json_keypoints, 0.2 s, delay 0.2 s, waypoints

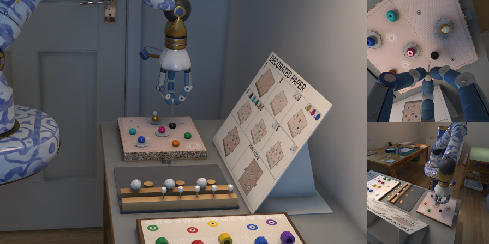R 538 210 901, -1 -1 -100, 86 50 -1, 7, tips 0 -11 146, 10 6 146, -10 6 146. Base. Camera 254 -1365 1474, 18 91 -37, 98 -18 5
{"arm": {"points": [538.9, 210.5, 1021.2, 526.5, 203.0, 901.3, 549.9, 216.7, 901.1], "thumb": [0.0, -11.4, 145.6], "index": [10.3, 5.6, 145.7], "middle": [-10.0, 6.0, 145.8]}, "base": [0.0, 0.0, 0.000]}

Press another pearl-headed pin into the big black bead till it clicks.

{"arm": {"points": [543.3, 224.7, 1019.7, 534.8, 220.0, 899.6, 552.2, 229.9, 899.7], "thumb": [0.0, 1.4, 138.5], "index": [-6.8, -3.9, 134.4], "middle": [7.4, -3.7, 134.4]}, "base": [0.1, 0.0, 0.000]}
